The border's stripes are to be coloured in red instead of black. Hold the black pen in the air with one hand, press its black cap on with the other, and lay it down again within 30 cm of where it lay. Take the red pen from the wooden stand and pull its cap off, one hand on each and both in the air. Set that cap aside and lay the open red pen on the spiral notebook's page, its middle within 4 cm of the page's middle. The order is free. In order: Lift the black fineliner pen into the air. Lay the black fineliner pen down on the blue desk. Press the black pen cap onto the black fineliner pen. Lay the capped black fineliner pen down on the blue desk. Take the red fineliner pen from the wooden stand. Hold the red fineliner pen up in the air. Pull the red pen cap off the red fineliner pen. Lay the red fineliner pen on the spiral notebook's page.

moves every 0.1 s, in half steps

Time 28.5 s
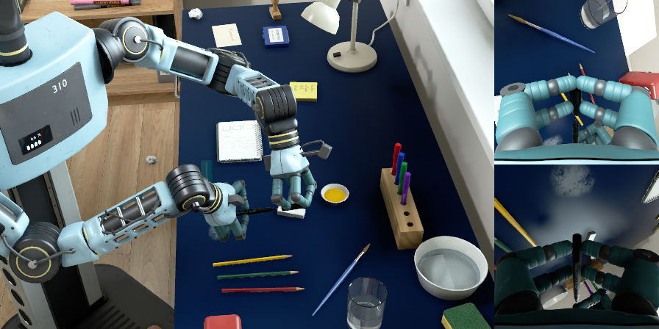C541 R488766512540580544501451587007t519489608i519512609m481512609r481488609e394744471 L518753501518582445464454419000t519506608i519493608m481489608r481511608e480733597

L489504503
L482506503
L476508505
L471508506
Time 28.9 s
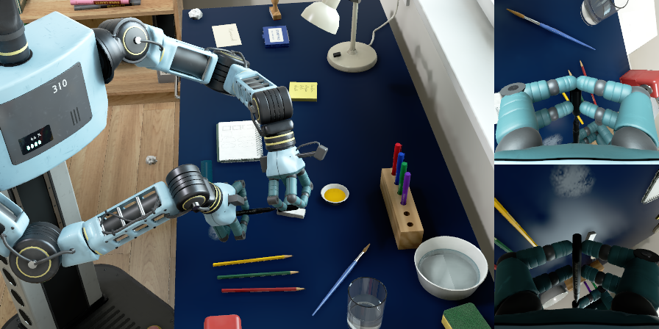C541 R488766512540580544501451587007t519489608i519512609m481512609r481488609e394744471 L515754502518582445464454419000t519506608i519493608m481489608r481511608e479734599

L470508508
L468510507
L468510507
L469510505
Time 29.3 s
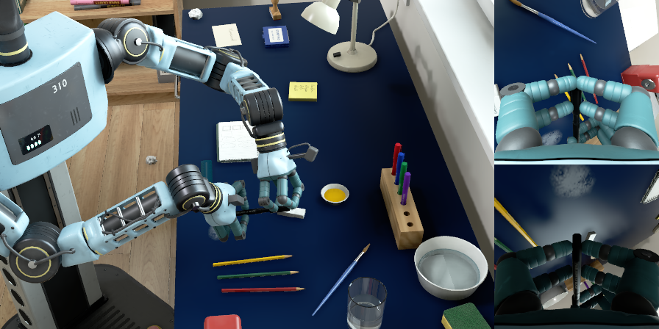C541 R488766512540580544501451587007t519489608i519512609m481512609r481488609e394744471 L511756503519582445464454419000t519506608i519493608m481489608r481511608e478734601

hold
L486502504
Rt500501500i500496497m500497498
Li500501500
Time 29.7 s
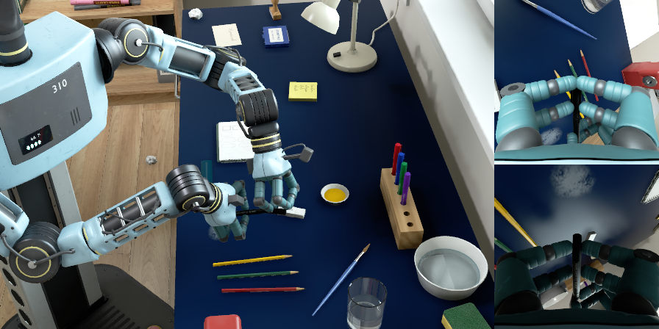C541 R488766512540580544501451587007t519489609i519512609m481512609r481488609e394744471 L509756503518582445464454419000t519506608i519493608m481489608r481511608e477734603

Li500501500
Li500501499
Rt500503498i500495497m500495497r500505497 Li500502499
Rt500508494i500488491m500488491r500512491
